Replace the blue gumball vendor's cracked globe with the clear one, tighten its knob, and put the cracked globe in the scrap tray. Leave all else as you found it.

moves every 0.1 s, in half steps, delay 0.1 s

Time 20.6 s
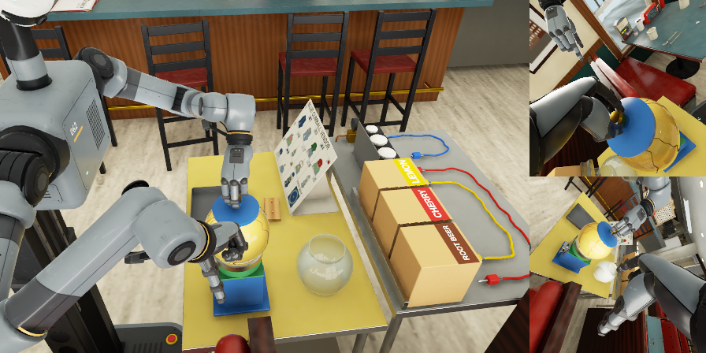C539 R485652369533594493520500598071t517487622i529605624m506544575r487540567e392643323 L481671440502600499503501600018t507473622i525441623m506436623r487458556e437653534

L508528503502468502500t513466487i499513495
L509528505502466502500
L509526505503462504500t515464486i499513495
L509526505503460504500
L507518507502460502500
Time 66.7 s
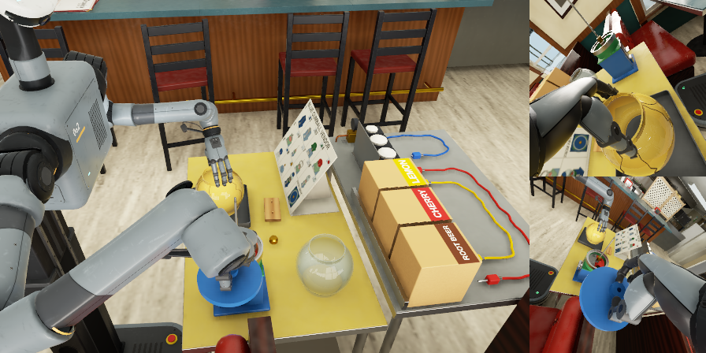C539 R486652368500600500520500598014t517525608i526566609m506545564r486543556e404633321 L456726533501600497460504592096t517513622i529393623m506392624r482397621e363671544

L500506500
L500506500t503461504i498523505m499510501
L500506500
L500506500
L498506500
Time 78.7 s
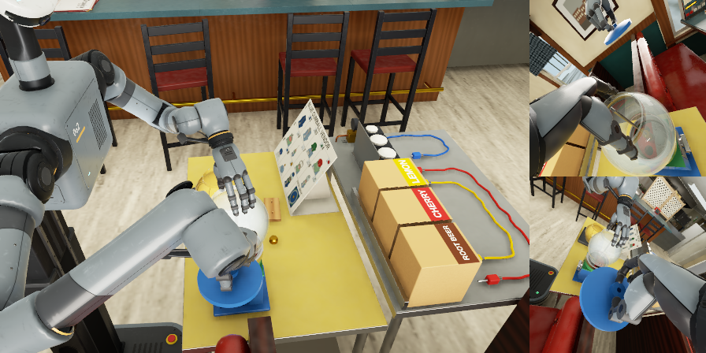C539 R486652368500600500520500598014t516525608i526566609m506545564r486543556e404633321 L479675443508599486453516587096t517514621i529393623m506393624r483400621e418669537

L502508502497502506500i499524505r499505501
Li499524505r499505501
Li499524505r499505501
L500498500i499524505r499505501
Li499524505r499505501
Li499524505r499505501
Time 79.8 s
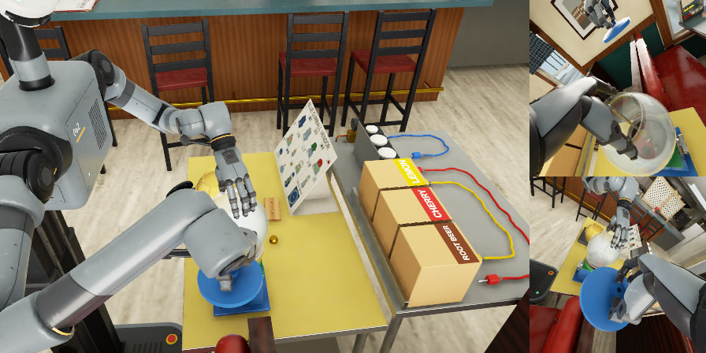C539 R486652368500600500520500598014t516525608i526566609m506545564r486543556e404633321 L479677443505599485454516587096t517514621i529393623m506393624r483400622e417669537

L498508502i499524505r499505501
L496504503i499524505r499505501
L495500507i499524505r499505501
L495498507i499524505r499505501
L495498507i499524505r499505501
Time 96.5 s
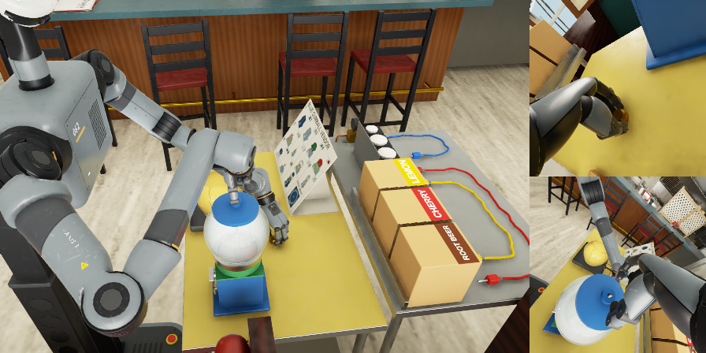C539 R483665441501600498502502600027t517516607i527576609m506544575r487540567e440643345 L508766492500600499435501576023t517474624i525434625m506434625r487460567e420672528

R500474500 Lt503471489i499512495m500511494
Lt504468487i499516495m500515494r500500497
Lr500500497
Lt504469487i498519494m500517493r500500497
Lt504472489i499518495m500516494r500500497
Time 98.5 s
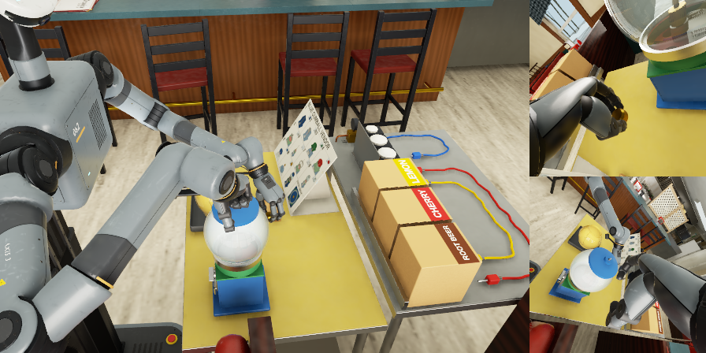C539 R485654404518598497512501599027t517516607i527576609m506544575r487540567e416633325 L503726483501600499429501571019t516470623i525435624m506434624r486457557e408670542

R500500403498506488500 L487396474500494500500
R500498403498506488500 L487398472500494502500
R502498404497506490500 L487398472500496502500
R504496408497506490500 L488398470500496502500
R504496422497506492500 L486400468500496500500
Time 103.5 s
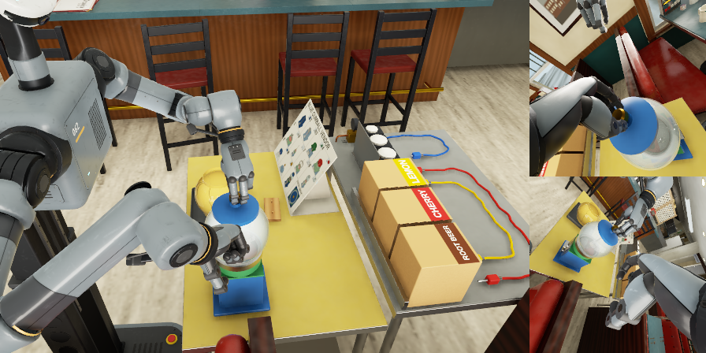C539 R486652368533594492521501598027t517516607i527576609m506544575r487540567e390639321 L482669441500600500469500595019t517471623i525435624m506436623r486457557e434658533

L504498502500552500500
L504498501500542500500
L504498501500532500500t503474490i499513496m500512495
L502500502500518500500t501491498i500504499m500504499
Lt500501500i500499500m500499500
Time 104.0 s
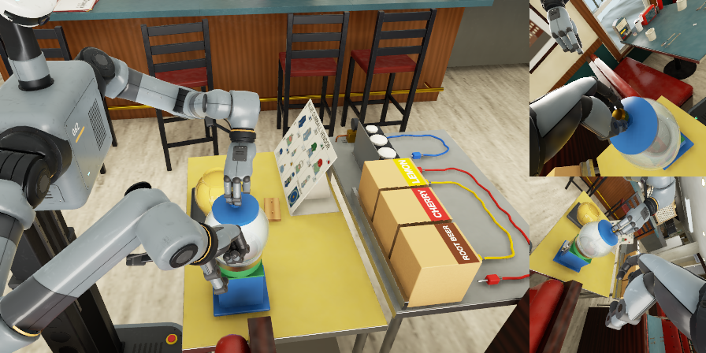C539 R486652368533594492521501598027t517516607i527576609m506544575r487540567e390639321 L482669441500600500508500600020t518472623i525435624m506435623r486457557e438654532

L500500500i500499500m500499500
L501500496t499502500i500499500m500499500
L503500492t499502500i500498500m500498500
L507500489500498500500t499506500i501494500m500494500r500501501
L508500485t499510499i501490500m500490500r500501505
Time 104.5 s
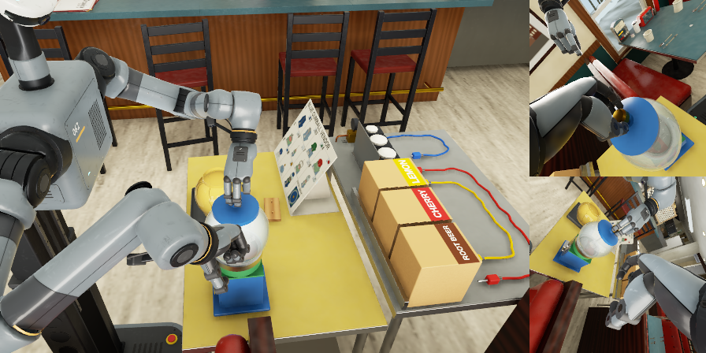C539 R486652368533594492521501598027t517516607i527576609m506544575r487540567e390639321 L482669440500600500509500600028t517476624i525432624m506432624r486457557e439653531

L508500483500498500500t499509499i501493500r500503507
L508500483500496500500t500507499r500502507
L506500485t500502500r500501505
L504500486500496500500t500498501m500500501
L506498489t500496501
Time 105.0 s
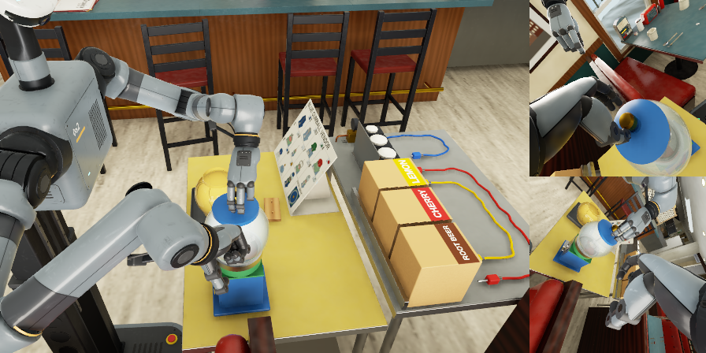C539 R486652368533594492521501598027t517516607i527576609m506544575r487540567e390639321 L485669436500600500506500600049t516489623i526424624m506423624r487460566e441653528

L506498487498496498500t501494500
L504500484498496498500t501493500
L500500484500496500500t501492500
L496500483500496500500t502492500
L494498485500496500500t503492500
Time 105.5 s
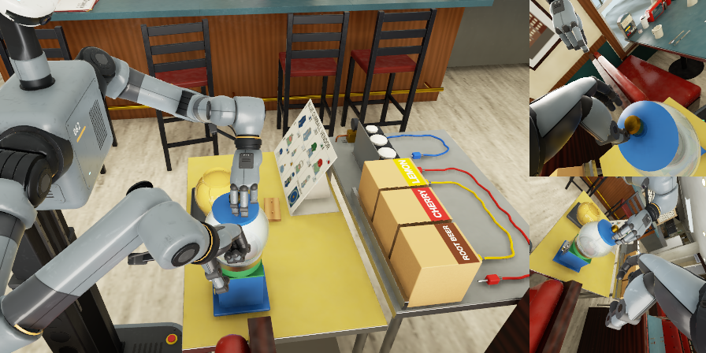C539 R486652368533594492520501598027t517516607i527576609m506544575r487540567e391639321 L486669433500600500502500600047t514487624i526424624m506423625r487460566e442653526

L492498485500496500500t504492500
L488500486500496500500t505493500
L485500490500496500500t506495500
L483500492500496500500
L485500494500494500500t505501500
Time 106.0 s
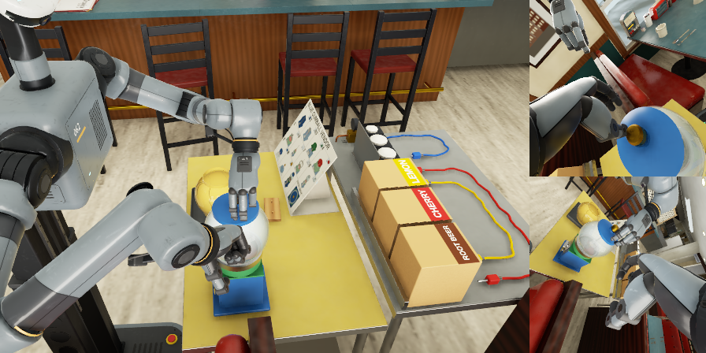C539 R486653367533594492521501598027t517516607i527576609m506544575r487540567e390639321 L485669429501600500499500600037t516477623i526424624m506423625r487460566e443653524

L484502498t504504501
L486502502500496502500t503506501
L487502504500496502500t502507501
L487502506500494500500t501509500
L487502510t500510500
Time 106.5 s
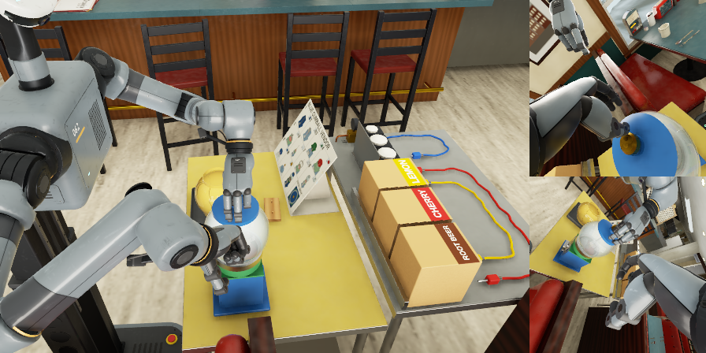C539 R486653367533594492521501598027t517516607i527576609m506544575r487540567e390639321 L482669428500600500495500600037t519477623i526424624m506423625r487460566e442654524

L488502513500496500500t500511500
L492502515500496500500t499511501
L496502518500496500500t498511501
L500502518500494500500t496511501
L502502518t495510500
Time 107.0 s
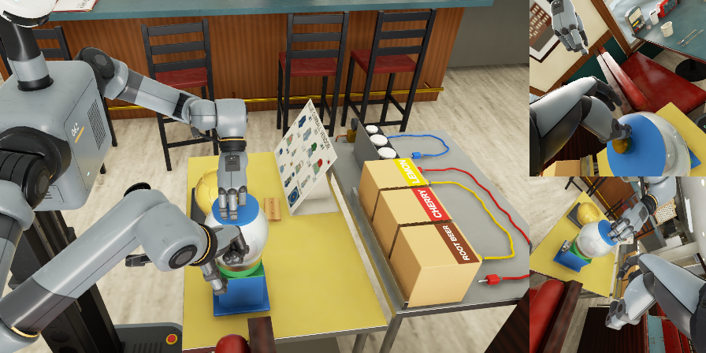C539 R485652367533594492521501598027t517516607i527576609m506544575r487540567e390639321 L479669430500600500491500600042t522482624i526424624m506423625r487460566e440655526

L506502519500496500500t494508500
L508502519500496500500t494506499
L508502517500496500500t493503499
L510500515500496500500t493500499
L511500511t494498500
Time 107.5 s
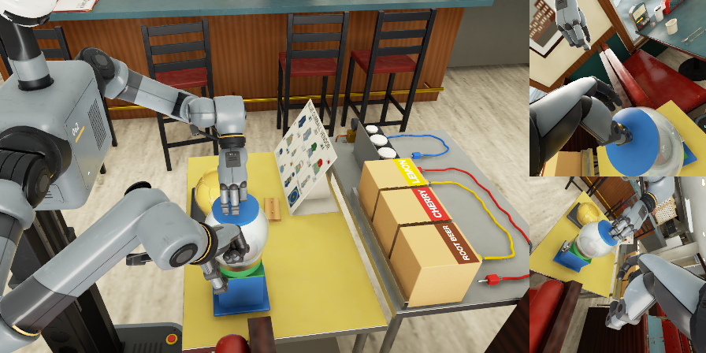C539 R486652368533594492520501598027t517516607i527576609m506544575r487540567e390639321 L479669434500600500487500599051t517491623i526424624m506423625r487460566e438656529

L513500510500498500500t496496500
L513500508500496500500t497494500
L513500506500496500500t498493500
L516500504500496500500t499492500
L516498502500496500500t500492500
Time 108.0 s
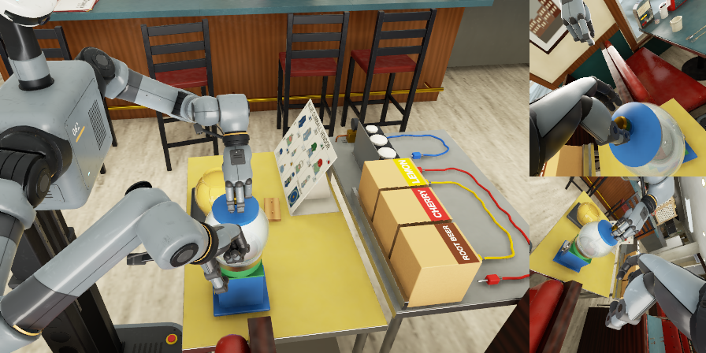C539 R486652368533594492520501598027t517516607i527576609m506544575r487540567e391639321 L482669436500600500483500599049t514489624i526424624m506423625r487460566e437656531

L516498498500496500500t501492500
L515500494t501492499
L513500492500496500500t501492499
L511498491t502492499
L507498489500496500500t503492499
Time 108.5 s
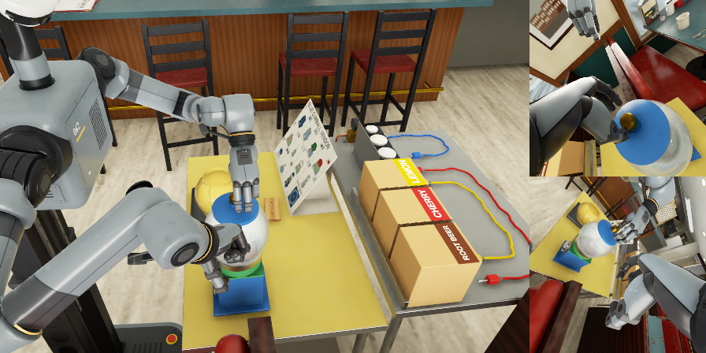C539 R486652368533594492520501598027t517516607i527576609m506544575r487540567e391639321 L486669436500600500480500598045t514485623i526424624m506423625r487460566e439655530

L506498487t503492499
hold
Lt504493500
L497498496t505494500
hold
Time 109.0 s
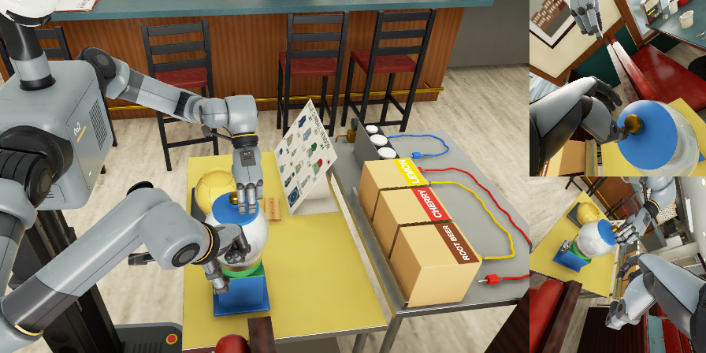C539 R486653368533594492521501598027t517516607i527576609m506544575r487540567e390639321 L488669435500600500479500598042t514482623i526424624m506423625r487460566e440654528

L495498495500498500500t505495500
L495498493t505496500
L495498489500498500500t506496500
L496498485500496500500t506496500
L496498483500494500500
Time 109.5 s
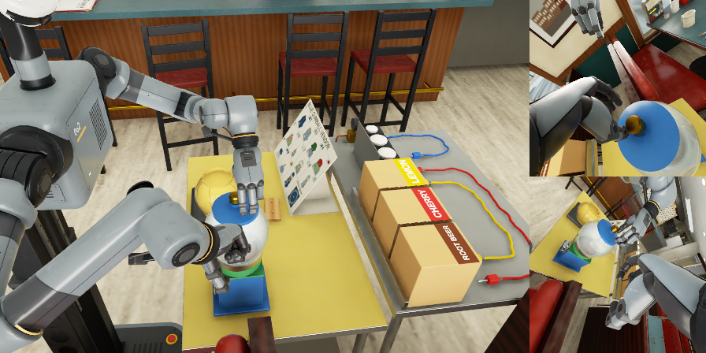C539 R486653368533594492521501598027t517516607i527576609m506544575r487540567e390639321 L488669434500600500477500597042t515482623i526424624m506423625r487460566e440654528

L492498483t506497500
L490498485500496500500t506498500
L489500489500496500500t505501500
L487500490498494500500
L485500492t504504501
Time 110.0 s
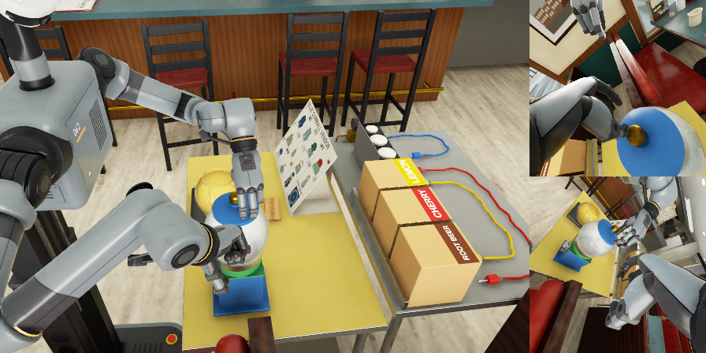C539 R486653367533594492521501598027t517516607i527576609m506544575r487540567e390639321 L488669430500600500474500597038t518478623i526424624m506423625r487460566e441654525

L485500494500496500500t503505501
L486500498502496500500t502507501
L486502500500496500500t501508501
L486502502500494500500t500509501
L487502506t499509501
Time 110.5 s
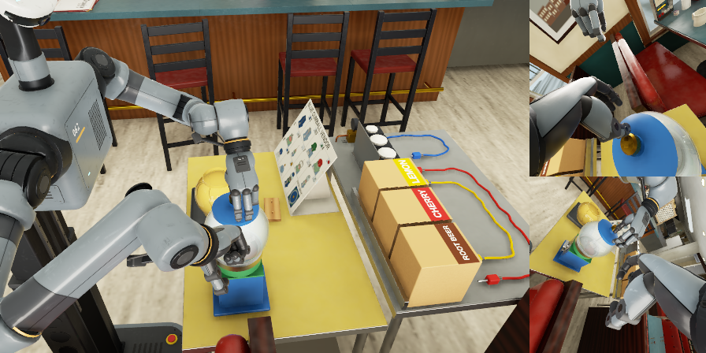C539 R486653367533594492521501598027t517516607i527576609m506544575r487540567e390639321 L485669428500600500470501595039t520479624i526424624m506423625r487460566e440655525

L487502510500496500500t498510500
L488502513500496500500e487512504
L492502515500496500500t497511500
L494502517500496500500t496510500
L495502520500496500500t495510500
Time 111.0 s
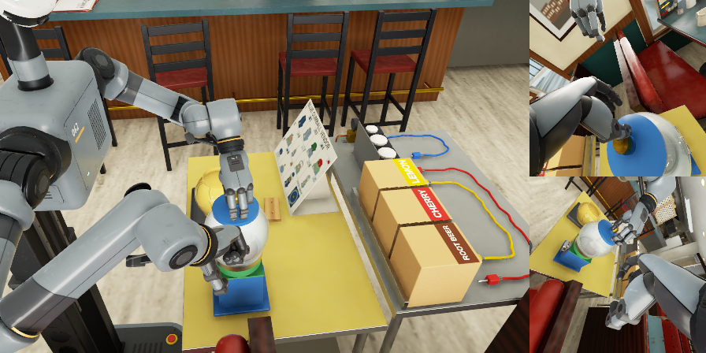C539 R486652367533594492521501598027t517516607i527576609m506544575r487540567e390639321 L482669429500600499467501594041t521482624i526424624m506423625r487460566e438658526

L499504520500496500500t494510500
L503502521500496500500t494508500
L506502519502496500500t493505500
L508502517502496500500t493502500
L510500515500496500500t494499500
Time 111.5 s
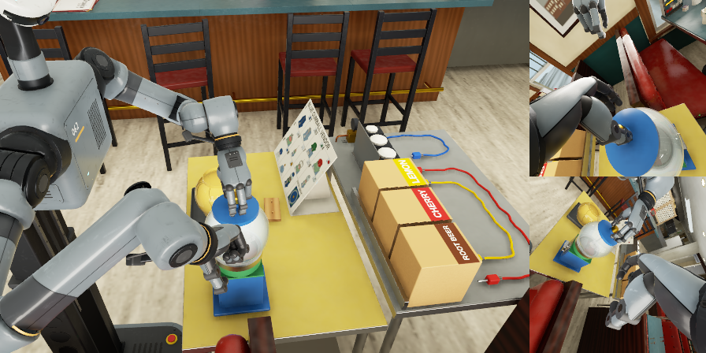C539 R485652368533594492520501598027t517516607i527576609m506544575r487540567e390639321 L481669433500600500463500593051t517491624i526424624m506423625r487460566e436658528

L510500513500496500500t496496499
L511500511500496500500t497494499
L513500510t498492499
L513498508500496500500t499492500
L515498506t500492500
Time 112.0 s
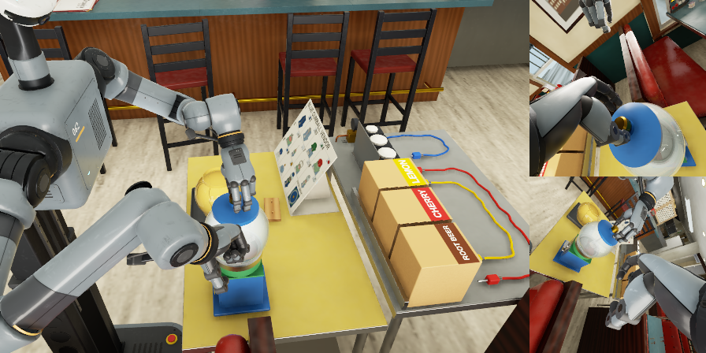C539 R486652368533594492520501598027t517516607i527576609m506544575r487540567e391639321 L483669437500600500459500591049t514490623i526424624m506423625r487460566e435658530

L516498502500496500500t501491500
L516498500500496500500t501491499
L515500496t502491499
L513500494500496500500t502491499
L511498491t502491499
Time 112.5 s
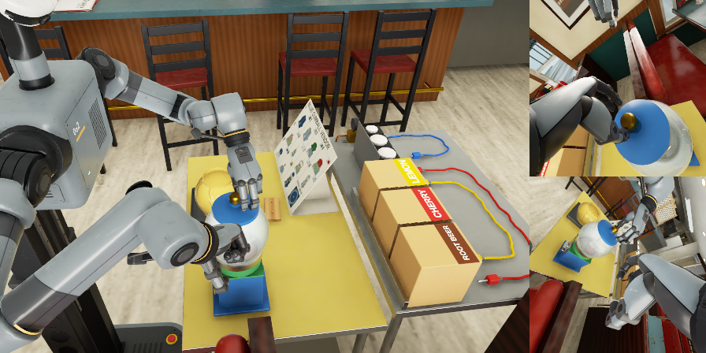C539 R486652368533594492520501598027t517516607i527576609m506544575r487540567e390639321 L487669438500600500456500590045t514486623i526424624m506423625r487460566e436658530

L509498489500496500500t503491500
L508498485500496500500
L504498484500496500500t504493500
L502498484500496500500t505495500
L500500484500496500500
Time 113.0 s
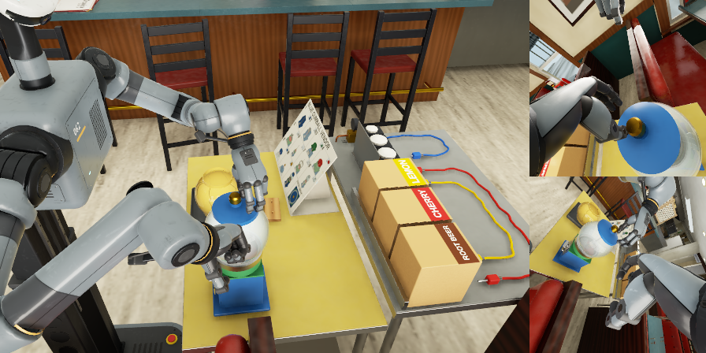C539 R486652368533594492521501598027t517516607i527576609m506544575r487540567e390639321 L490669435500600500453500588039t514479623i526424624m506423625r487460566e438657528

L498500486500496500500t505499500
L496500487500496500500t505501500
L493500489500494500500t504503500
L489500489t504504500
L487500490500496500500t503505500
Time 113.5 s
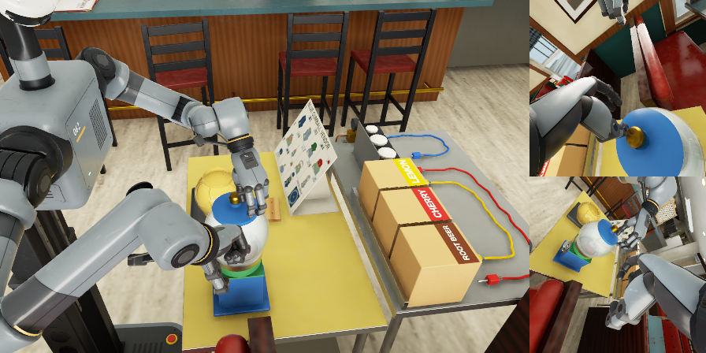C539 R486653368533594492521501598027t517516607i527576609m506544575r487540567e390639321 L490669432500600500449500586037t517477623i526424624m506423625r487460566e439657525

L487498492500496500500t502507501
L486500496500496500500t501508501
L486500498500496500500t501508501
L486502502500494500500t500509501
L485502504t500510501
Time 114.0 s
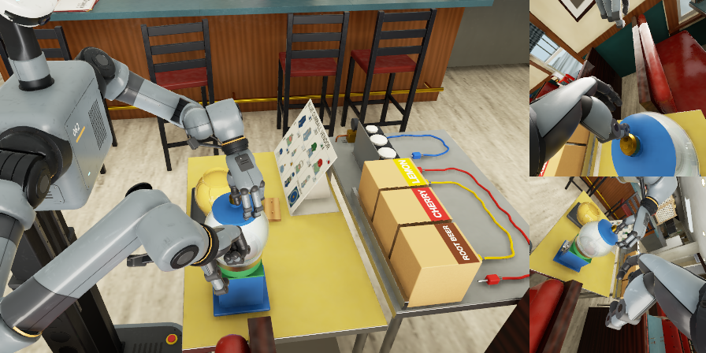C539 R486653367533594492521501598027t517516607i527576609m506544575r487540567e390639321 L487669429500600500447500585039t519479623i526424624m506423625r487460566e439658524

L485502508500496500500t499510501
L487504510500496500500t498511501
L488504513500496500500
L492504517500496500500t496510500
L493504519502496500500t496510500
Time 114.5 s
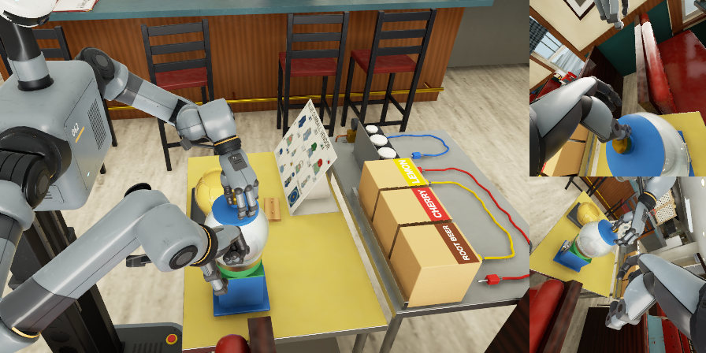C539 R486652367533594492521501598027t517516607i527576609m506544575r487540567e390639321 L484669430500600499443501582042t520483624i526424624m506423625r487460566e437659525

L497502520502496500500t495509500
L499502520500496500500t494507500
L501502520500496500500t494504499
L504500519500496500500t494500499
L506500515500496500500t495497499
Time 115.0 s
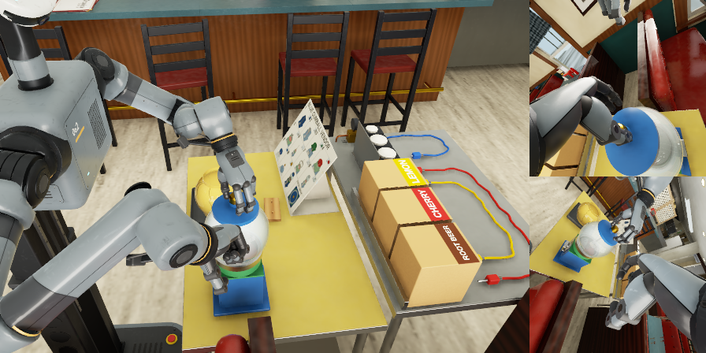C539 R486652368533594492520501598027t517516607i527576609m506544575r487540567e390639321 L483669434500600500440500580052t517492624i526424624m506423625r487460566e435660527

L508500513500496500500t497495500
L509500511t498494500
L505500507t499492500
Lt499491500
Lt499491499
